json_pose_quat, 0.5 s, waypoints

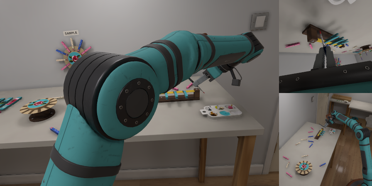R 889 -231 92, 18 71 -68, -97 25 0, 6. Camera 130 -291 386, 84 36 -40, 36 -93 -9
{"arm": {"position": [0.889, -0.231, 0.092], "rotation": [0.317, -0.559, 0.725, 0.247], "gripper": 0.006}}

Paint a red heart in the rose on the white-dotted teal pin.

{"arm": {"position": [0.917, -0.143, 0.103], "rotation": [0.259, -0.605, 0.722, 0.214], "gripper": 0.000}}
